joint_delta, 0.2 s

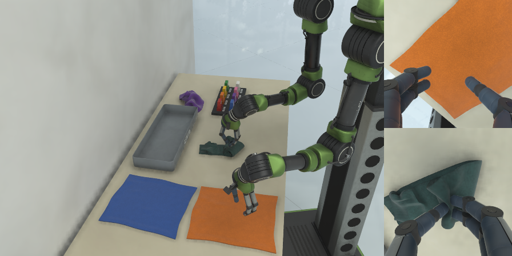R joints -19 -14 109 -34 -67 -125, 430 -165 59, 5 -3 -100, -87 49 -6, 2, tips 0 -8 146, 12 11 147, -12 11 147. L joints 22 2 103 -139 100 -78, 474 303 117, 0 0 -100, 41 -91 0, 52, tips 0 35 145, 12 -34 147, -12 -34 147. Torso joints 718. Base. Camera 718 1218 1080, -7 -83 -55, -99 11 -4

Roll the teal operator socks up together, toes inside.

R417475511401443637498t500516492i500488495m500488495 L500500500500500500499t500501500i500499500m500501500 B500500500
